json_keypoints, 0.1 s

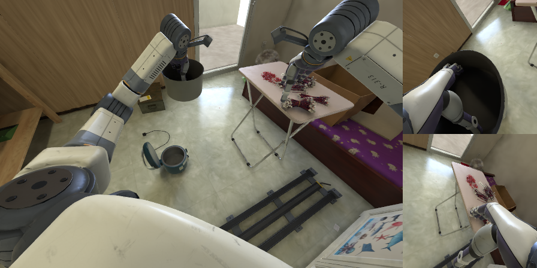R 621 -65 946, 0 0 -100, 100 0 0, 96, tips 15 -12 123, 21 106 124, 4 106 125, -13 107 122, -28 104 102. L 620 333 885, -8 -5 -100, -85 -52 9, 96, tips 9 14 118, 21 -130 106, 6 -131 108, -12 -131 104, -30 -122 87. Base. Camera 120 31 1209, 58 26 -77, 41 -91 0
{"right": {"points": [621.5, -64.6, 1065.8, 563.4, -64.6, 945.8, 679.4, -64.6, 945.8], "thumb": [14.9, -12.0, 123.1], "index": [21.1, 105.6, 124.2], "middle": [3.9, 106.3, 125.3], "ring": [-12.5, 106.7, 121.6], "little": [-28.1, 104.4, 102.2]}, "left": {"points": [629.1, 339.5, 1004.8, 570.5, 302.8, 890.8, 668.7, 363.7, 879.8], "thumb": [8.8, 14.4, 118.5], "index": [21.1, -129.5, 106.4], "middle": [5.7, -131.1, 108.2], "ring": [-12.0, -131.3, 104.4], "little": [-30.1, -122.2, 86.6]}, "base": [0.0, 0.0, 0.000]}

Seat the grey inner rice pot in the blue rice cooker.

{"right": {"points": [621.5, -64.6, 1041.8, 563.4, -64.6, 921.8, 679.4, -64.6, 921.8]}, "left": {"points": [629.0, 339.4, 981.8, 570.5, 302.8, 867.7, 668.7, 363.7, 856.9], "thumb": [27.5, 56.4, 79.4], "index": [21.0, -130.4, 106.2], "middle": [5.8, -144.1, 98.2], "ring": [-12.1, -131.3, 104.5], "little": [-42.0, -136.2, 56.6]}}
